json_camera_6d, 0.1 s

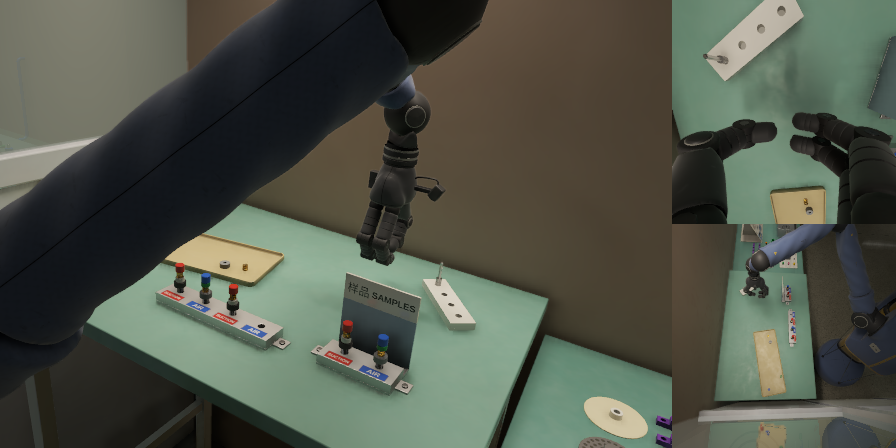R 90 59 979, -10 92 37, -50 27 -82, 16, tips 0 -20 158, 15 19 160, -15 18 160. Base. Camera 501, 9 -92 -37
{"arm": {"position": [0.090, 0.059, 0.979], "rotation": [0.861, 0.269, -0.431, -0.498, 0.273, -0.823], "gripper": 0.016, "thumb": [0.000, -0.020, 0.158], "index": [0.015, 0.019, 0.160], "middle": [-0.015, 0.018, 0.160]}, "base": [0.000, 0.000, 0.000]}

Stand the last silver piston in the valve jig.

{"arm": {"position": [0.136, 0.057, 1.002], "rotation": [0.862, 0.263, -0.434, -0.499, 0.282, -0.819], "gripper": 0.016, "thumb": [0.000, -0.020, 0.158], "index": [0.015, 0.019, 0.160], "middle": [-0.015, 0.019, 0.160]}, "base": [0.000, 0.000, 0.000]}
